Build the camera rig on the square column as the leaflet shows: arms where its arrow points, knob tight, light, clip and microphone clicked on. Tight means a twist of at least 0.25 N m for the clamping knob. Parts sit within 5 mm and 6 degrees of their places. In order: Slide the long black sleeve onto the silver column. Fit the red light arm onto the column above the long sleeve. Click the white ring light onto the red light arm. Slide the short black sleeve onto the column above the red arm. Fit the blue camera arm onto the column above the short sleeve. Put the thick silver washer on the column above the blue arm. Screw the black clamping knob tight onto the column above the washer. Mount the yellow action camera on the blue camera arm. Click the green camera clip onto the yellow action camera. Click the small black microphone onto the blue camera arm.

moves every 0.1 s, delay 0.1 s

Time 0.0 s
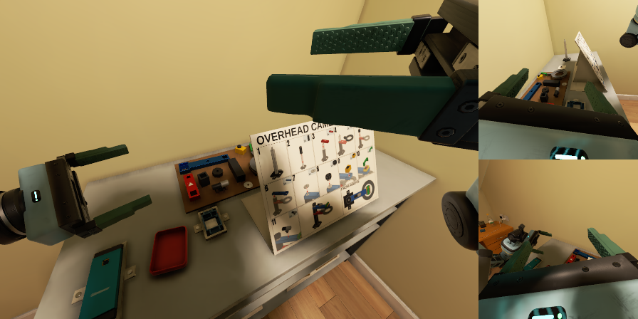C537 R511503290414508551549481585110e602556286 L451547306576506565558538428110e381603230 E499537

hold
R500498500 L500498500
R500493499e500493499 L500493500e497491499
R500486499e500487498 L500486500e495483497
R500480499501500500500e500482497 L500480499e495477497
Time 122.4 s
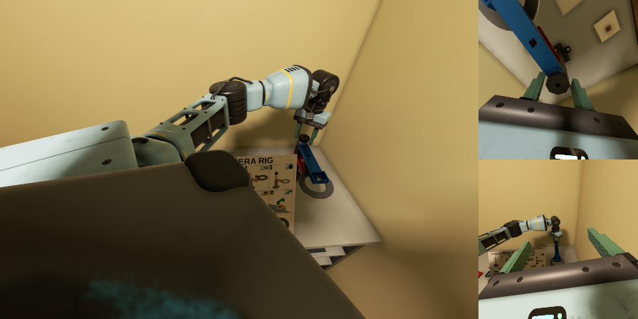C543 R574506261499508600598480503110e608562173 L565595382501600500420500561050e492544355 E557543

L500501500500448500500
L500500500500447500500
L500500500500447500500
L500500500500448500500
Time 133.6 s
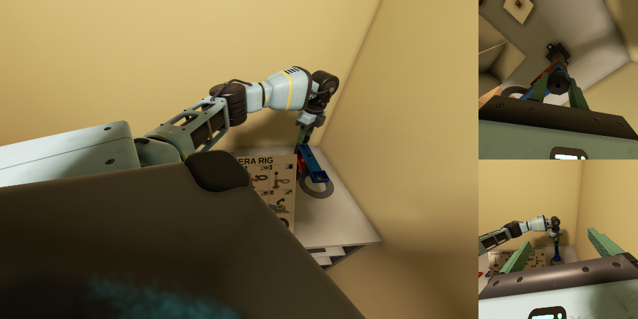C543 R573506261499508600598480503110e608562173 L565596382501600501584499554037e492546355 E557543

L500500500500553500500
L500500500500553500500
L500500500500552500500
L500500500500553500500
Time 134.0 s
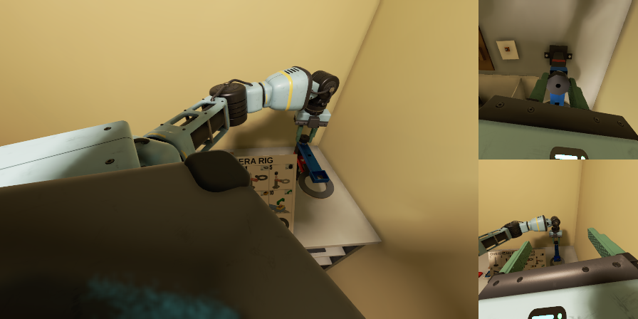C543 R573506261499508600598480503110e608562173 L565596382501600501595500469037e492546355 E557543

L500500500500554500500
L500500500500553500500e500496500
L499500500500553500500
L499500500500553500500
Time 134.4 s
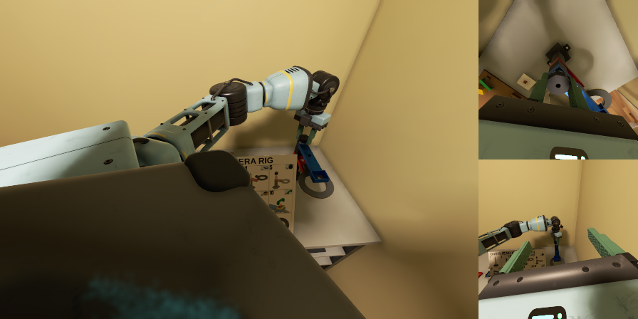C543 R574506261499508600598480503110e608562173 L565596382501600501545500411037e492545355 E557543

L499500500500553500500
L499500500500553500500
L499500500500553500500
L499500500500553500500
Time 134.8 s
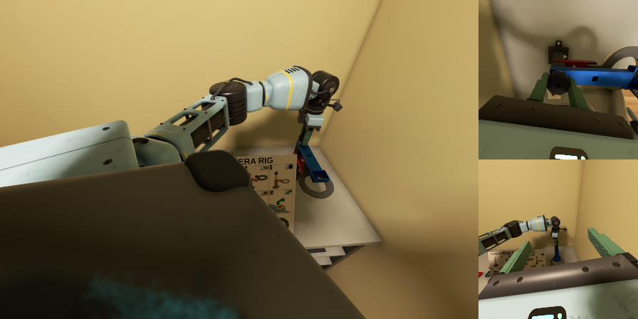C543 R574507261499508600598481503110e608562173 L565596382501600501478501402037e492545355 E557543

L499500500500553500500
L499500500500553500500
L499500501500553500500
L500500501500553500500
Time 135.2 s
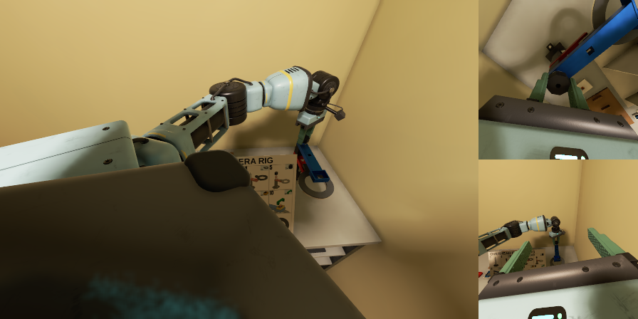C543 R574507261499508600598481503110e608562173 L565596382501600501411501455037e492545355 E557543

L500500501500553500500
L500500501500552500500
L500500501500553500500
L500500501500553500500
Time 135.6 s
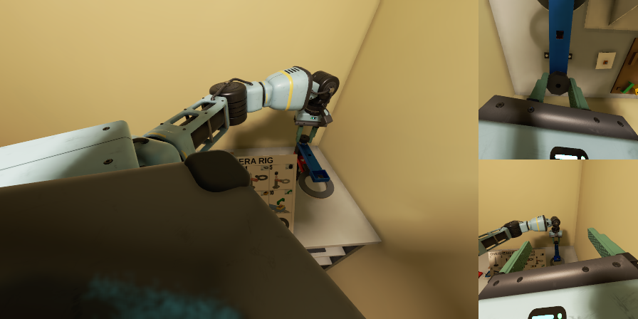C543 R574506261499508600598480503110e608562173 L565596382501600501402500522037e492545355 E557543

L500500501500553500500
L500500501500544500500
L500500501500525500500
hold
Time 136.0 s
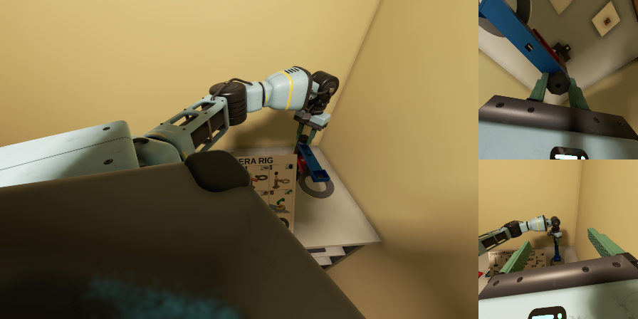C543 R574506261499508600598480503110e608562173 L565596382501600501438500579037e492545355 E557543

hold
L500500501500500500513
hold
hold
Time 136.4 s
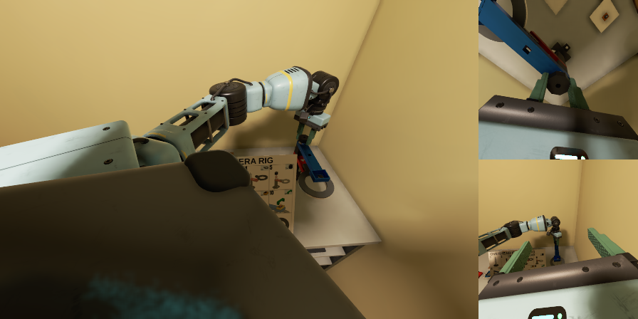C543 R574506261499508600598480503110e608562173 L565596382501600501441500581045e492545355 E557543

hold
L500500499500498500500
L500500499500482500500
L500500500500462500500
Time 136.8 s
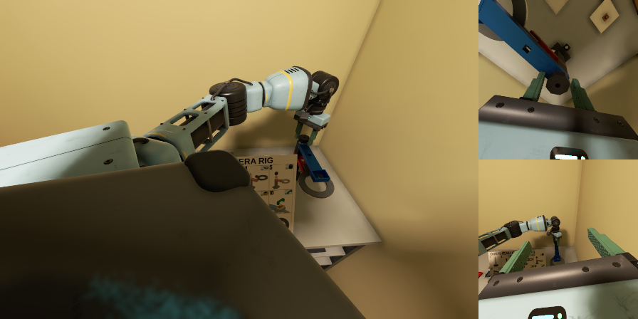C543 R574507261499508600598480503110e608562173 L565596382501600501438500578050e492545355 E557543

L500500500500450500500e501497500
L500500500500448500500
L500499500500447500500
L500501500500448500500
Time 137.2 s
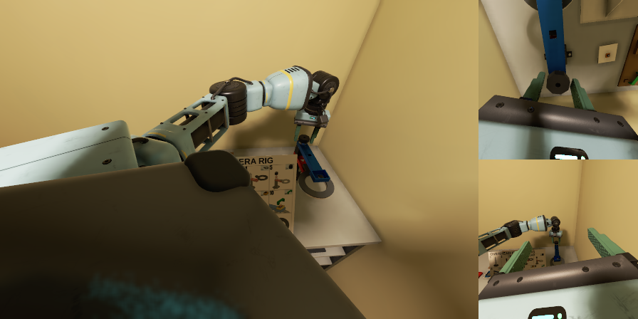C543 R574507261499508600598480503110e608562173 L565596382500600501400500507050e492544355 E557543

L500500500500447500500
L500500500500447500500
L500500500500447500500
L500500500500448500500
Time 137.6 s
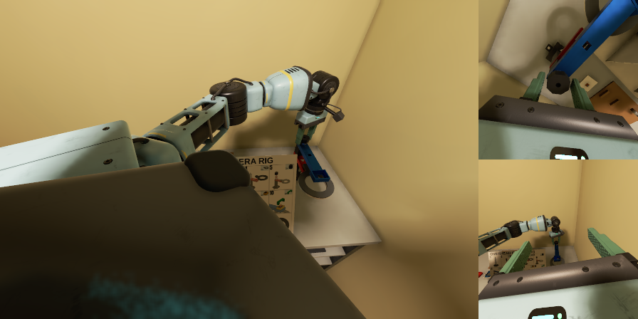C543 R574507261499508600598480503110e608562173 L565596382500600501419501442050e492545355 E557543

L500500500500448500500
L500500500500448500500
L500500500500447500500
L500500500500448500500
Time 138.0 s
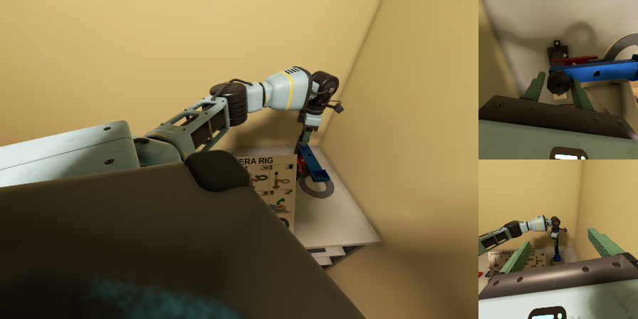C543 R574507261499508600598480503110e608562173 L565596382500600500483500401050e492545355 E557543

L500500500500447500500
L500500500501447500500e501497501
L500500500501447500500
L500499500500448500500
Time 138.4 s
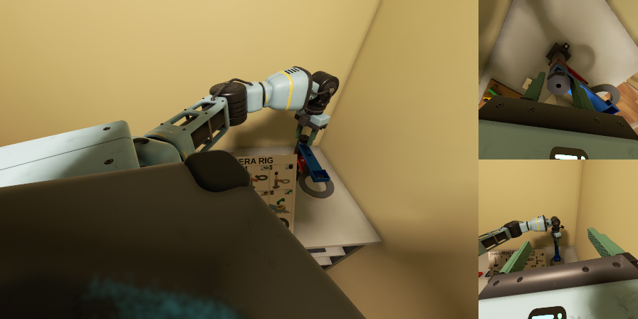C543 R574507261499508600598480503110e608562173 L565596382500600501558501419050e492545355 E557543

L500500500500448500500
L500501500500449500500
L500500500500465500500
L500500500500485500500
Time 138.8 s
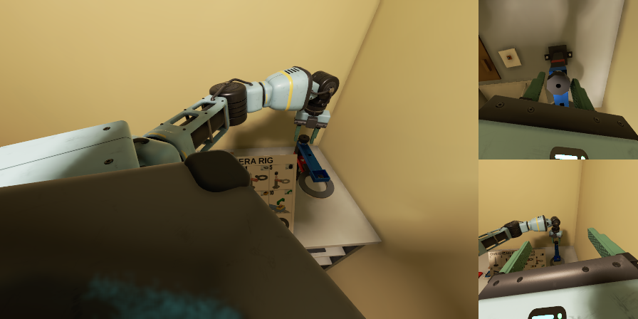C543 R574506261499508600598480503110e608562173 L565596382500600501598500479050e492545355 E557543

hold
L500500500500500500460
L500500500500501500460
L500500500500501500460
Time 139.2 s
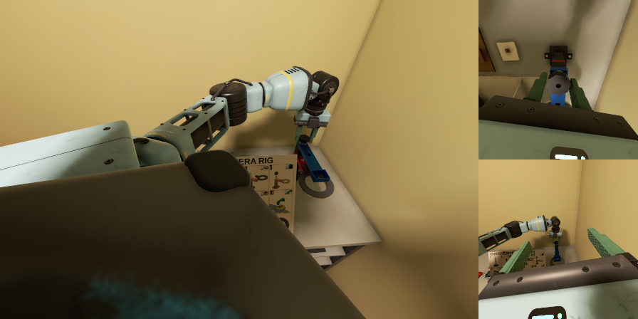C543 R574506261499508600598480503110e608562173 L565596382500600501599500486038e492545355 E557543

L500500500500500500490
L500500500500501500490
L500500500500516500490
L500500500500535500500
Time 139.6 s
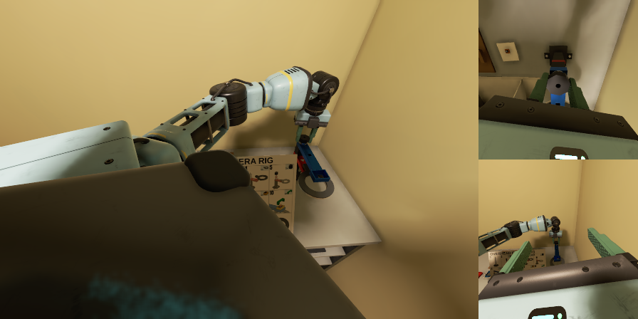C543 R574506261499508600598480503110e608562173 L565596382500600501598500482038e492545355 E557543

L500500500500545500500
L500500500500548500500
L499500500500548500500
L499500500500548500500
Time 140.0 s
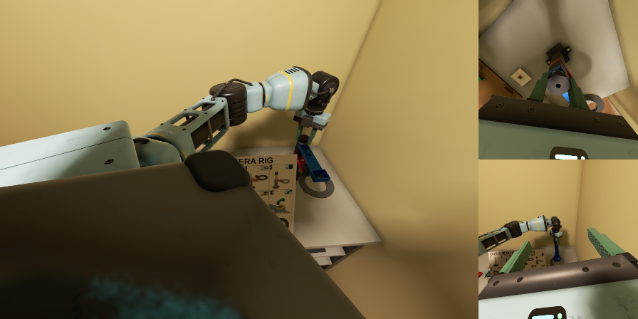C543 R574506261499508600598480503110e608562173 L565596382501600501567500426038e492545355 E557543

L499500500500548500500
L499500500500547500500
L499500500500532500500
hold
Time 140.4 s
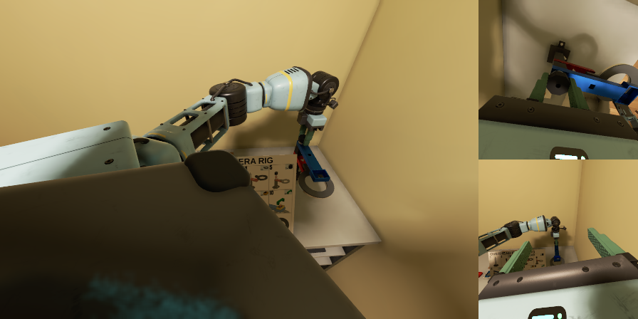C543 R574507261499508600598481503110e608562173 L565596382501600501506501400038e491545355 E557543

hold
hold
L499500500500514500500
L499500500500528500500
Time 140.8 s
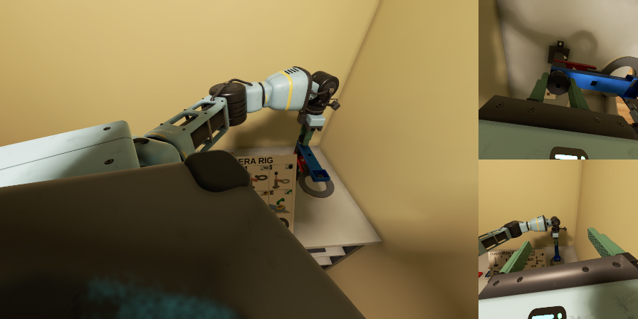C543 R574507261499508600598481503110e608562173 L565596382501600501499501400038e491545355 E557543

L499500500500533500500
L499500500500534500500
L499500500500534500500
L499500501500533501500
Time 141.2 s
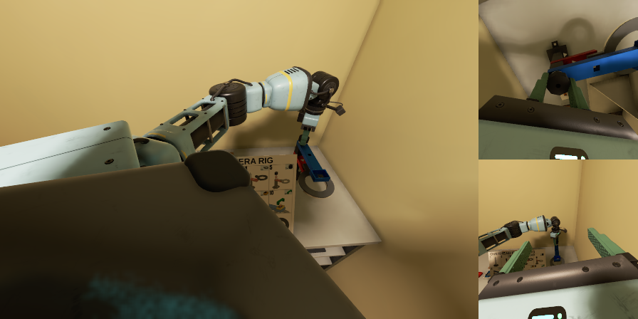C543 R574507261499508600598481503110e608562173 L565596382501600501447501415038e491545355 E557543

L499500501500533501500
L499500501500534500500
L499500501500534500500
L499500501500532500500
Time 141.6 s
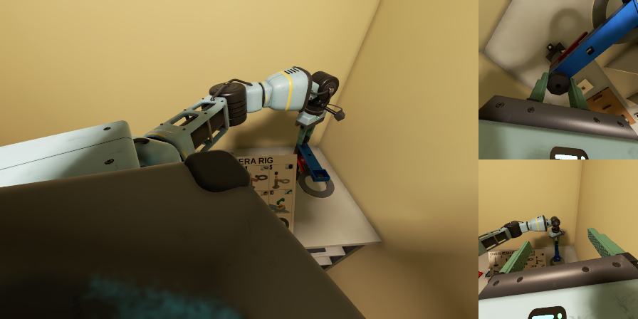C543 R574506261499508600598481503110e608562173 L565596382501600501416501445038e491545355 E557543

L499500501500521500500
hold
hold
hold
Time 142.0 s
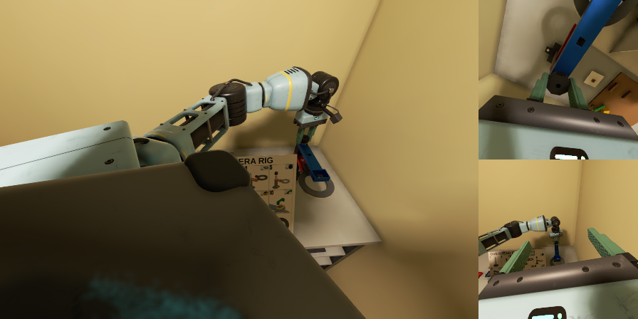C543 R574506261499508600598481503110e608562173 L565596382501600501406501466037e491545355 E557543

L500500501500511500500
L500500501500520501500
L500500501500524500500e501496500
L499500501500525500500
